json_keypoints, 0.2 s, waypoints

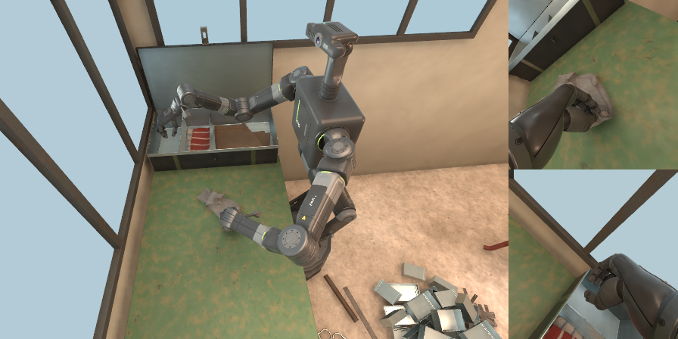R 630 -209 1064, 7 1 -100, 99 14 7, 17, tips 15 31 124, 21 63 125, 4 63 125, -13 63 122, -27 65 110. L 382 191 845, -1 11 -99, -6 99 11, 0, tips 14 -48 122, 24 -57 125, 3 -57 124, -13 -52 121, -28 -54 109. Base. Camera 392 777 1933, -10 -63 -77, -99 16 0
{"right": {"points": [621.9, -209.8, 1183.6, 611.8, -211.7, 1062.6, 648.7, -206.5, 1065.2], "thumb": [15.4, 30.8, 124.0], "index": [20.8, 63.2, 125.0], "middle": [3.9, 63.1, 125.2], "ring": [-12.7, 63.3, 121.7], "little": [-27.2, 65.4, 109.6]}, "left": {"points": [383.7, 177.4, 963.8, 381.6, 200.4, 845.6, 382.8, 180.6, 843.4], "thumb": [13.8, -48.3, 122.1], "index": [23.9, -56.7, 125.1], "middle": [3.1, -56.8, 124.5], "ring": [-12.8, -51.6, 121.2], "little": [-27.9, -53.5, 109.5]}, "base": [0.0, 0.0, 0.000]}

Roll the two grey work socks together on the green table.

{"right": {"points": [622.3, -210.8, 1183.7, 611.8, -212.3, 1062.7, 648.7, -207.1, 1065.2], "thumb": [15.4, 30.9, 124.0], "index": [20.8, 63.1, 125.0], "middle": [3.8, 63.7, 125.2], "ring": [-12.7, 63.4, 121.7], "little": [-27.8, 64.7, 109.6]}, "left": {"points": [385.5, 147.8, 970.3, 382.1, 190.0, 857.5, 383.3, 170.1, 851.9], "thumb": [20.6, -79.3, 102.3], "index": [19.8, -37.7, 116.1], "middle": [4.1, -46.8, 120.1], "ring": [-12.8, -51.5, 121.2], "little": [-27.8, -53.5, 109.5]}, "base": [0.0, 0.2, 0.001]}
